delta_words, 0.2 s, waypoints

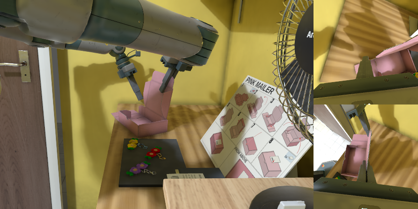R 40 252 1034, -35 89 28, 84 17 52, 2. L -66 334 1183, 46 88 -11, 36 -30 -88, 0. Base. Camera 416, 1 30 96, 100 -5 0

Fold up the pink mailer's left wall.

R left 2 down 4 near 2 tipaway 0 close 2 L right 10 down 3 away 6 tipnear 3 ccw 5 tipright 1 B500500500
